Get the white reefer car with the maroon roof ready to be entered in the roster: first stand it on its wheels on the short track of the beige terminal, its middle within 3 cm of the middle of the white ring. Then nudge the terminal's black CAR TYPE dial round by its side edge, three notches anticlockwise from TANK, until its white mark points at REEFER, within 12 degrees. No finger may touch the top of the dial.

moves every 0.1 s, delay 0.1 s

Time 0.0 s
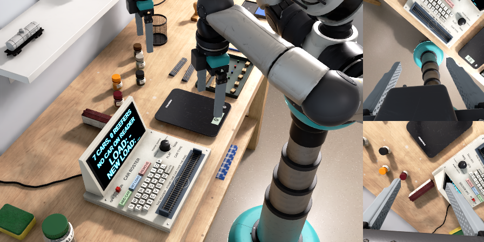C545 R474684507500600500536500407080e527618547 L516668426501600500464500593080e560619375

hold
R500500501
R500500503
R499499508500500501500
R499499514
R499499519500500501500e508502509
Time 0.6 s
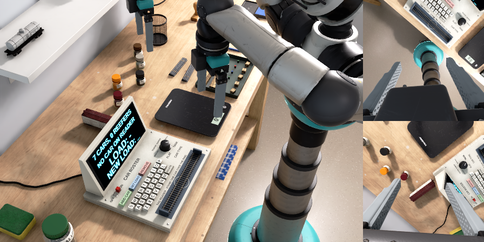C545 R473683508500600500536500407080e528619548 L516668426501600500464500593080e560619375

R499499522500500502500e511502511
R500500526e512505513
R501503529500499501500e512508515
R502505531499498501500e513511517
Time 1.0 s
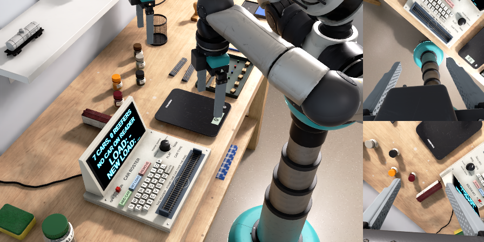C545 R473683520497600500536501407080e534622555 L516668426501600500464500593080e560619375

R504507531499497501500e514514518
R506511531499497500500e514517517
R506515529498495500500e513520517
R507518525498494499500
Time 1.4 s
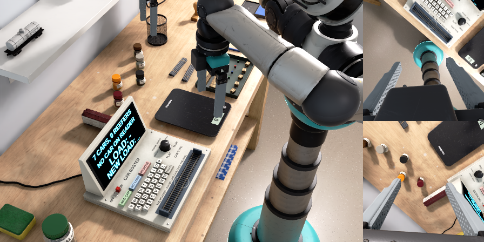C545 R475687532496600497540499408080e538627561 L516668426501600500464500593080e560619375

R507521519498492499500
R507525513497490499500e505528512
R506527508497488498500e503531510
R504528502497486498500e498531506
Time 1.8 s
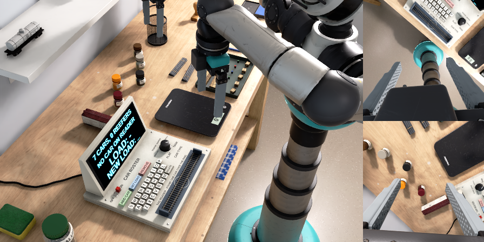C545 R478696540498600492551494414080e543638568 L516668426501600500464500593080e560619375

R502528495497485498500e495530503
R500527488497483499500e490529500
R498525483498481500500e487527497
R496522479499480500500e485526495
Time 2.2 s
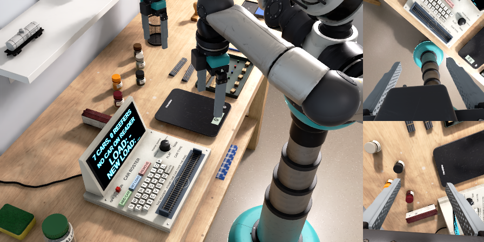C545 R479708538503599487570488429080e540651569 L516668426501600500464500593080e560619375

R495519477500479500500e483522491 Le500500500
R493515475500478501500e481517489
R491511472501476502500e479514487
R490508473502478502500e480510486
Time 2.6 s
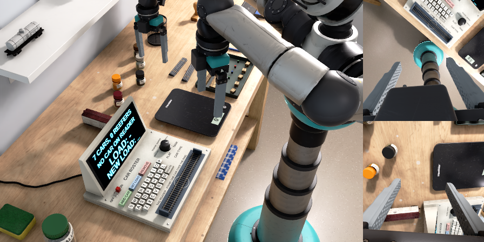C545 R477717528507599488588488455080e533661565 L516668426501600500464500593080e560619375

R490504475503480503500e481505486
R491502478503481503500e481503485
R491499480504482503500e483500486
R491498482504484503500e485498487
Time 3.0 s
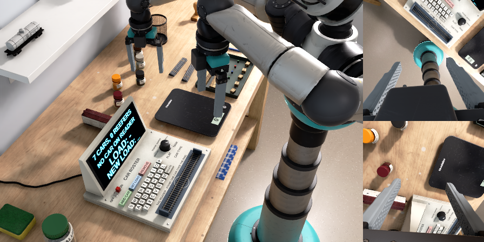C545 R472719517506600494599493485080e524664559 L516667426501600500464500593080e560619375

R491496485504486503500e487498488
R492496488504488503500e490498490
R494496490503490503500e492498492
R495497492503492502500e494497494
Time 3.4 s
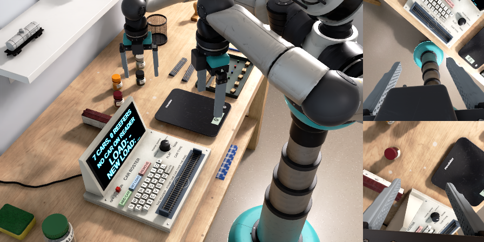C545 R469717510502600502600498507080e518663553 L516668426501600500464500593080e559619375

R496497495502494501500e495497495
R497498497501497501500e497498497
hold
hold
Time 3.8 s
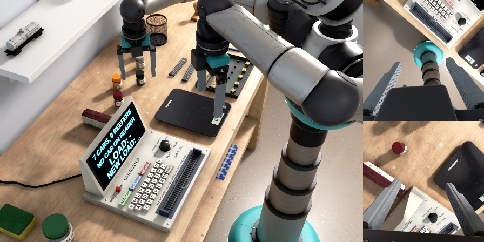C545 R467716508500600505599500517080e516662551 L516668426501600500464500593080e560619375

hold
R498502497500497500470 L502500497
R495505492501492500500 L505500492
R489510486501486501500 L509500484
